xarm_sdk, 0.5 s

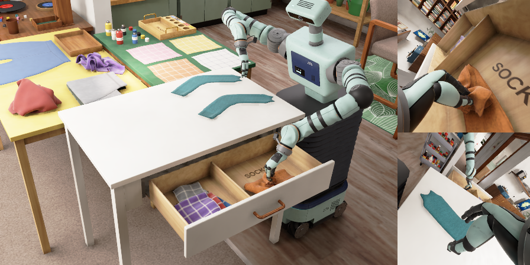R 391 -161 958, 0 0 -100, 48 88 0, 56, tips 13 5 105, 18 73 105, 3 74 105. L 616 332 744, 0 0 -100, -98 -19 0, 1, tips 12 -30 106, 17 -43 106, 2 -43 106. Base. Camera 1619 1310 1853, -46 -70 -55, -84 54 2
right.set_servo_cartesian([390.6, -161.4, 958.5, 180.0, 0.1, 151.2])
right.set_gripper_position(592)
right.move_thumb(12.5, 4.7, 104.6)
right.move_index(17.6, 73.2, 105.0)
right.move_middle(3.2, 73.7, 105.4)
left.set_servo_cartesian([616.1, 332.1, 743.9, 179.9, -0.1, -79.1])
left.set_gripper_position(6)
left.move_thumb(11.9, -29.8, 106.0)
left.move_index(17.3, -42.6, 105.6)
left.move_middle(2.3, -43.3, 106.1)
base.move(0.0, 0.0, 0.0)

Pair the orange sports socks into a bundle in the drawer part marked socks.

right.set_servo_cartesian([390.9, -161.6, 958.3, 179.9, 0.0, 151.2])
right.set_gripper_position(595)
right.move_thumb(12.6, 4.8, 104.6)
right.move_index(18.1, 73.8, 105.8)
right.move_middle(3.2, 73.9, 105.4)
left.set_servo_cartesian([613.8, 331.9, 744.0, 179.8, -0.1, -79.1])
left.set_gripper_position(0)
left.move_thumb(13.9, -43.8, 100.0)
left.move_index(17.3, -38.6, 103.6)
left.move_middle(3.3, -44.3, 104.1)
base.move(0.0, 0.2, 0.0)
